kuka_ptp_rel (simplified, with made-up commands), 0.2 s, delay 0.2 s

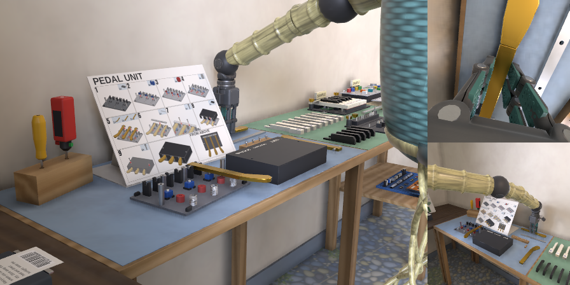R joints 81 31 56 33 -60 -63 -91, 958 -519 27, 0 1 -100, -100 4 0, 24. Torso joints 803. Camera -124 826 432, 62 -74 -26, -76 -65 0

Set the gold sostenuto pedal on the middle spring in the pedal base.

PTP_REL {A1 5.15, A2 4.82, A3 -3.61, A4 11.81, A5 -2.42, A6 2.45, A7 8.60}
GRIP(14.4)
